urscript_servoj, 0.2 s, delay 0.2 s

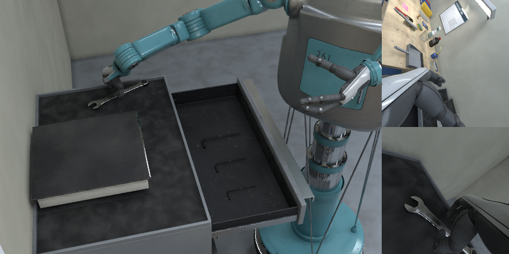R joints 20 58 -6 74 20 -99 97, 361 -671 976, 0 0 -100, -37 -93 0, 21, tips 17 22 106, 17 72 107, 6 44 74. L joints 45 20 -27 139 30 -79 139, 444 23 1339, 32 -94 11, -87 -24 44, 96, tips 15 12 123, 21 -106 124, 4 -106 125. Torso joints 419. Camera 1339 297 2011, -62 -42 -67, -54 84 -3
servoj([0.3549, 1.0077, -0.1050, 1.2834, 0.3523, -1.7295, 1.6885]) # right
rq_move(199) # right
set_thumb([0.017, 0.022, 0.106]) # right
set_index([0.017, 0.072, 0.107]) # right
set_middle([0.006, 0.044, 0.074]) # right
servoj([0.7773, 0.3461, -0.4772, 2.4318, 0.5220, -1.3708, 2.4310]) # left
rq_move(0) # left
set_thumb([0.015, 0.012, 0.123]) # left
set_index([0.021, -0.106, 0.124]) # left
set_middle([0.004, -0.106, 0.125]) # left
set_torso([0.419])

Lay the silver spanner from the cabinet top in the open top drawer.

servoj([0.3538, 0.9658, -0.1277, 1.2159, 0.3230, -1.6577, 1.7008]) # right
set_thumb([0.016, 0.021, 0.106]) # right
set_index([0.016, 0.072, 0.108]) # right
servoj([0.7807, 0.3417, -0.4820, 2.4267, 0.5181, -1.3712, 2.4307]) # left
